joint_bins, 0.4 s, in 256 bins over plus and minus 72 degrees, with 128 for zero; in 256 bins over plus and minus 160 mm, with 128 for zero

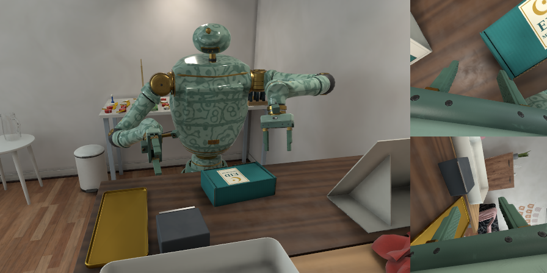R joints 19 43 -12 129 17 -56 -33, 589 -292 153, 98 6 -20, 20 2 98, 70. L joints 108 41 -92 115 101 -95 61, 549 141 146, 38 -8 -92, -65 -73 -20, 70. Torso joints 207. Base. Camera 1374 -312 518, -92 20 -34, 22 98 0

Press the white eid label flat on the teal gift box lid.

128 128 128 128 128 128 128 161 122 148 135 136 121 138 89 163 128 128 128 128
